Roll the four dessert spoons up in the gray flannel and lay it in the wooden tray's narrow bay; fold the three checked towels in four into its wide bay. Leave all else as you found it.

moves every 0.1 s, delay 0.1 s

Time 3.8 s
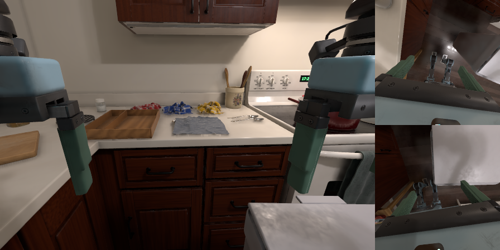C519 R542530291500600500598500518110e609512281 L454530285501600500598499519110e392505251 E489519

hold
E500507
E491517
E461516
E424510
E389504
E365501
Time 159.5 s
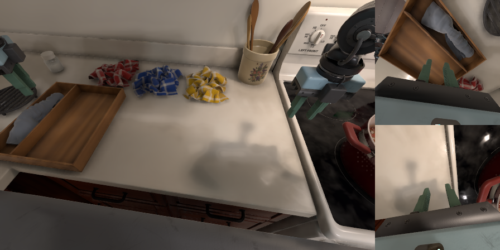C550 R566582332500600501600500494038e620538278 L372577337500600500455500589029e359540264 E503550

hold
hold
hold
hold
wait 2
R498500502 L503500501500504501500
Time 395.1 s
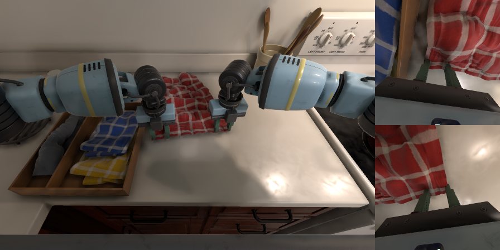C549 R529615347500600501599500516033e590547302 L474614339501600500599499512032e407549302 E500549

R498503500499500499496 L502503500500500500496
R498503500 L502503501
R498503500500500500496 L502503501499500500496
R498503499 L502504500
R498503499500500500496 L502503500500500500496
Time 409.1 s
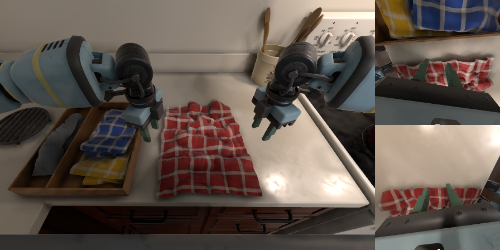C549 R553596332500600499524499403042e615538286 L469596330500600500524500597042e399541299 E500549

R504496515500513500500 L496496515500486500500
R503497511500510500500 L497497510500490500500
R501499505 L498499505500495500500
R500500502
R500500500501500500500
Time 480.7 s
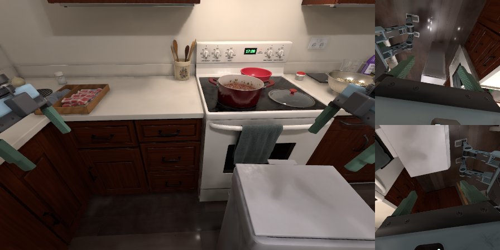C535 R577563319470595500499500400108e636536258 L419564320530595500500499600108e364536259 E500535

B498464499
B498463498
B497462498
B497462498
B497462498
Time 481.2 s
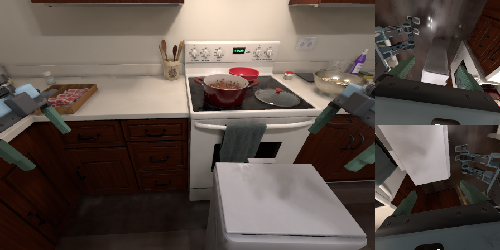C535 R577563319470595500499500400108e636536258 L419564320530595500500499600108e364536259 E500535

B497462498
B497461498
B497461499
B497461499
B497462498
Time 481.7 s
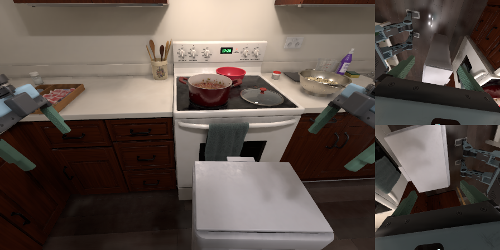C535 R577563319470595500499500400108e636536258 L419564320530595500500499600108e364536259 E500535

B497463498
B497464498
B497465498
B497465498
B497467499
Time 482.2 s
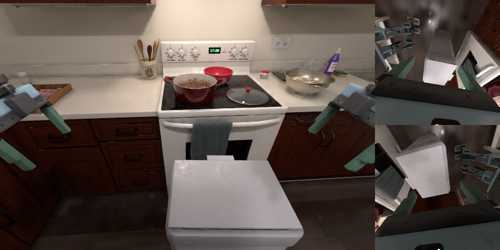C535 R577563319470595500499500400108e636536258 L419564320530595500500499600108e364536259 E500535

B498469499
B498471499
B498473499
B498475499
B498477499
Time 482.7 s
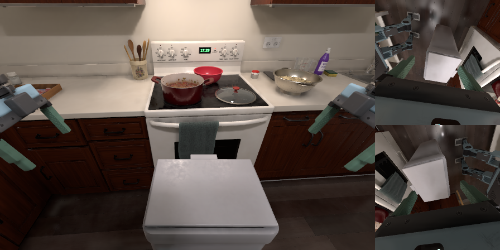C535 R577563319470595500499500400108e634536259 L419564320530595500500499600108e361536259 E500535

B498479499
B499481499
B499483499
B499486499
B499489499
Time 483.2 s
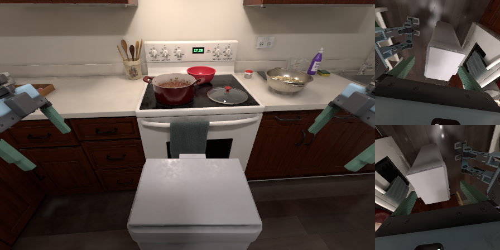C535 R577563319470595500499500400108e634536259 L419564320530595501500499600108e361536259 E500535

B499492500
B499495500
B500497500
hold
hold
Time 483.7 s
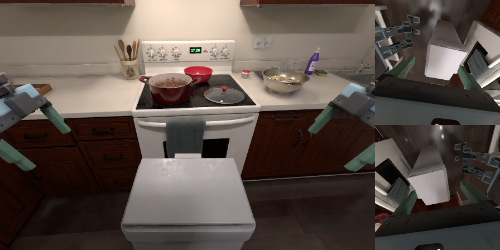C535 R577563319470595500499500400108e634536259 L419564320530595501500499600108e362536260 E500535

hold
hold
hold
hold
hold
R500505500e500508503 L500505500e501507503
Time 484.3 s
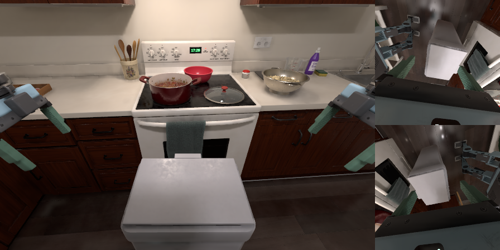C535 R577563319470595500499500400108e634536259 L419564320530595500500499600108e362536259 E500535

R500511501499500500500e500519506 L500511501499500500500e500520506
R500517501e500527508 L500517501e499529508
R500519501e501532508 L500520501e499532508
R500523500e501536508 L500523500e499536508
R500525499500500500500e501536507 L500524499500500500500e499537507
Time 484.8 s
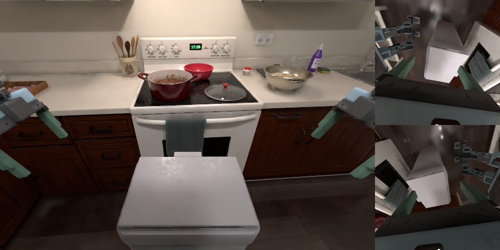C535 R577564314470595499499499400108e635541257 L419564315530595499500501600108e361541258 E500535

R500525499e501534506 L500525500e499535506
R500523500e500531505 L500523500e499532505
R500521500e500529505 L500521500e500529505
R500520500e500528505 L500520499e500528504
R500519500e500527504 L500520500e500527504
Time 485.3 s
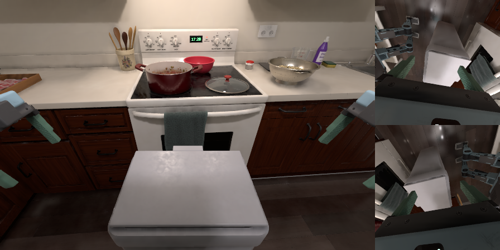C535 R577563309470595499499499400108e635543254 L419563309530595499500501600108e361543255 E500535

R500519500e500525503 L500520500e500525503
R500517500e500521502 L500517500e500521503
R500515500e500519502 L500514500e500519503
R500515500e500519503 L501515500e500520503
R500519500e500523503 L500519500e500523503
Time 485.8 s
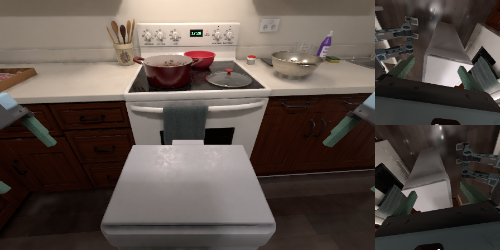C535 R577562306470595499499499400108e635547253 L419563306530595499500501600108e361547254 E500535

R500520500e500525503 L500520500e500525503
R500520500501500500500e500525503 L500520500e500525503
R500520500e500526503 L500520500501500500500e500526503
R500521500e499527504 L500521500e500528503
R500520500e499526505 L500520500e501527504
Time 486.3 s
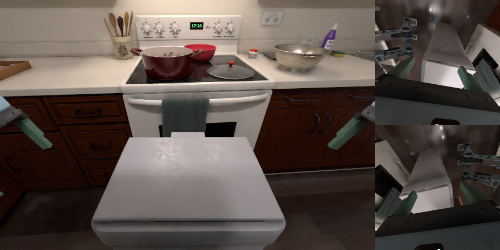C535 R577561303470595500499499400108e635548251 L419562303530595500500500600108e361547252 E500535

R500517500e499525506 L500517500e501525505
R500512500e498523507 L500512500e502523507
R500507499e498516506 L500506500e503517506
Re498508503 Le502509504
hold
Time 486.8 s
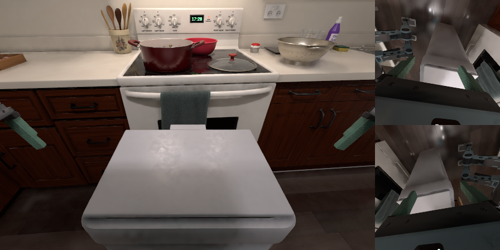C535 R577559300470595500499499400108e634551252 L419559301530595500500500600108e362552253 E500535

L500501500500500500500
hold
hold
R498503505501500503500 L502504504500500497500
R495507510501500507500e502502495 L505507509500500493500e497501495
R493512515500500511500e503502493 L508511514500500488500e496501493
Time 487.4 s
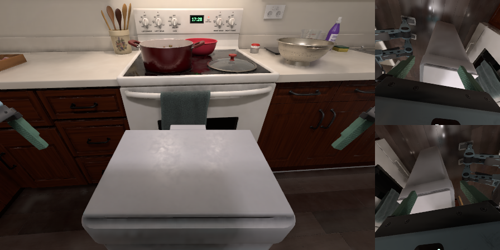C535 R576561302465594501499500400108e634552251 L420561303534594500500500600108e362552252 E500535

R492514519500500514500e502506495 L510513517500500485500e497506493
R491514521500500515500e500510498 L510515519500500485500
R491515522500500516500 L510515520500499485500
R491515521500500516500 L510514520500499484500
R491514521500500516500 L511513519500500484500
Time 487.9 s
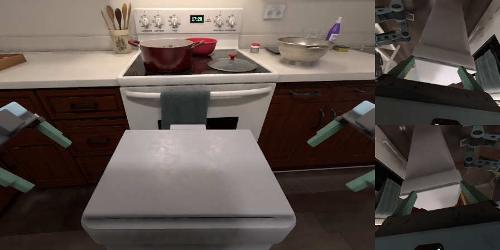C535 R571568313440580500500500400108e634558250 L425569313560580501499500600108e362558251 E500535

R491516519500500515500 L511516517500500485500
R490519516501500515500e494522501 L510519515500500485500
R490524511501500515500e495524497 L510524510500500484500e504523495
R490530507500500515500e496522494 L510529506500499484500
R490533503500500516500 L511534503500499485500
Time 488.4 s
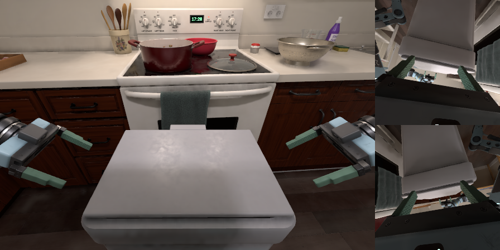C535 R566581321420559500500500400108e631569250 L431581320581559501499500600108e364569249 E500535

R489535501500500516500 L511535501500500485500
R489537500500500514500 L511536500500500485500
R489536500500500513500 L511536501500500487500
R486536500500500509500 L514537500500500491500
R483535500500500504500 L517535500500500496500
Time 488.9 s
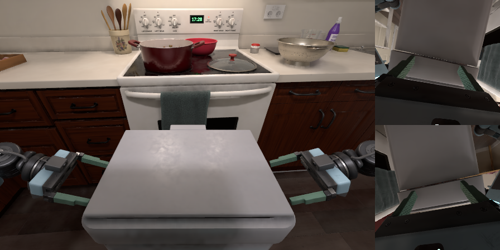C535 R560601321407538500500500400108e627583246 L438601320593537501499500600108e368583245 E500535

R485528500 L515527500500500499500
R489520500500500500500 L511520500
R494510500 L506511500
R498503500500500500500
hold
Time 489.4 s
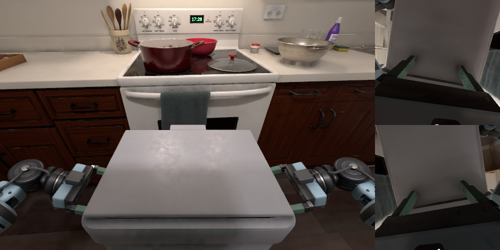C535 R554610321407536500500500400108e623588246 L443610320593536501500500600108e372588246 E500535

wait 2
R499499500 L501499501
R496499500 L504499501
R494500500 L507500500
R493501500 L507500500
R493500499 L509500499
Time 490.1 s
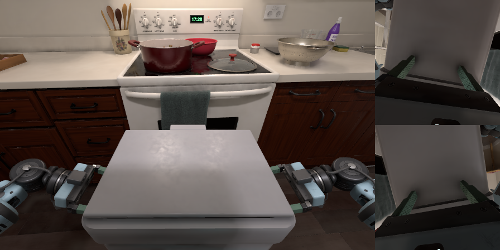C535 R553610321407537500500500400108e623588247 L444610321593537501499500600108e372588246 E500535

R494500499 L511500499
R491500499 L513500499
R489500499 L515500499
L516500498
R488500499
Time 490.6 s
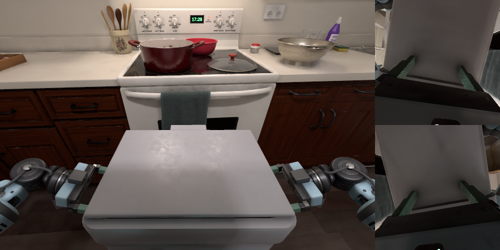C535 R552610321407537500500500400108e623588247 L444610321593538501499500600108e372588247 E500535

hold
L517500498
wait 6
R488501498 L517501498
B500501500
B500502500
L516500497 B500504500
B500505500
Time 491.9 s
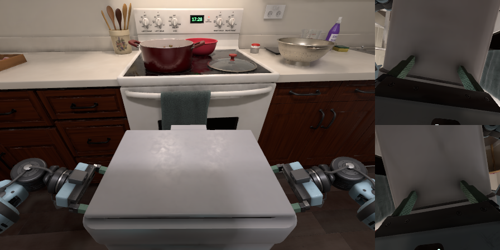C535 R553610321407538500500500400108e623588247 L445610321593538501499500600108e372588247 E500535

B500505500
B500506501
B500508501
B500509500
B500509500
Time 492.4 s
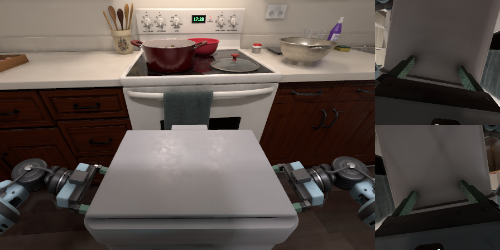C535 R553610322407538500500500400108e623588247 L445610321593538501499500600108e372588247 E500535

B500509500
B500509500
B500510500
B500511500
B500511500
